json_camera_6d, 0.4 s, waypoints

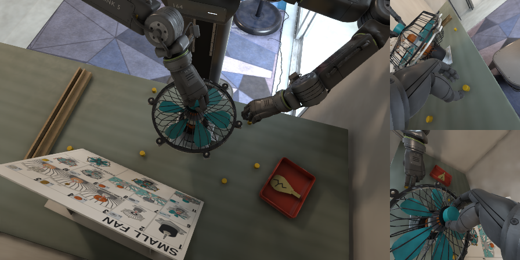R 0 -75 625, -4 43 90, 62 72 -31, 28, tips 13 18 104, 20 59 105, 6 59 105, -9 36 47, -18 35 43. L 194 -45 782, -3 42 91, 100 3 2, 28, tips 12 -19 104, 20 -60 105, 5 -60 105, -8 -34 55, -18 -33 50. Base. Camera 732, 4 -42 -90
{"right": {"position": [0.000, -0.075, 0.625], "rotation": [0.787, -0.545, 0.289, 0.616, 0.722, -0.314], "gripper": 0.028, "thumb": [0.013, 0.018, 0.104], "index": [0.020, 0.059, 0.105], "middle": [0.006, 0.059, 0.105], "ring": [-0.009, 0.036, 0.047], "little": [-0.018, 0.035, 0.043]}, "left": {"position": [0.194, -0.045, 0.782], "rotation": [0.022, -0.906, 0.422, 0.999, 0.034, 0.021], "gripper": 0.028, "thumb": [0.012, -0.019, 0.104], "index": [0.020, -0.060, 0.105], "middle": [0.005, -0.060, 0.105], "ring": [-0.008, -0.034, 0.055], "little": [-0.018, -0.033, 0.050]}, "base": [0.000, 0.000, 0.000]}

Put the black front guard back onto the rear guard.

{"right": {"position": [0.000, -0.073, 0.631], "rotation": [0.782, -0.552, 0.291, 0.623, 0.717, -0.313], "gripper": 0.015, "thumb": [0.012, 0.018, 0.104], "index": [0.020, 0.058, 0.105], "middle": [0.006, 0.058, 0.105], "ring": [-0.009, 0.036, 0.047], "little": [-0.017, 0.034, 0.044]}, "left": {"position": [0.194, -0.045, 0.782], "rotation": [0.022, -0.906, 0.423, 0.999, 0.034, 0.021], "gripper": 0.028, "thumb": [0.012, -0.019, 0.105], "index": [0.020, -0.059, 0.106], "middle": [0.005, -0.060, 0.105], "ring": [-0.008, -0.034, 0.054], "little": [-0.018, -0.033, 0.050]}, "base": [0.000, 0.000, 0.000]}
